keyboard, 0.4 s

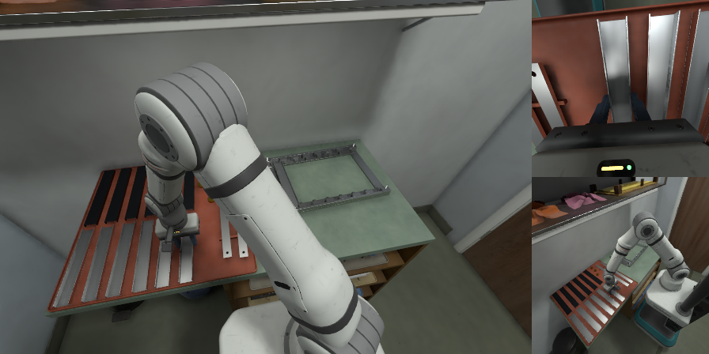R -249 681 358, 0 100 0, -98 0 -19, 37. Base. Camera 1519, 0 73 69, 100 0 0

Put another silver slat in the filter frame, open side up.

> d1 r16 x10
